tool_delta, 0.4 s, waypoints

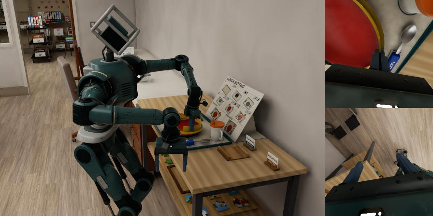R 24 615 988, 0 100 0, -100 0 0, 92. L 151 692 1523, -7 100 -2, 33 1 -95, 3. Base. Camera 1562, 0 35 94, 100 1 0

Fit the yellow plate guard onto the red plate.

R500500500 L497500511500506500497
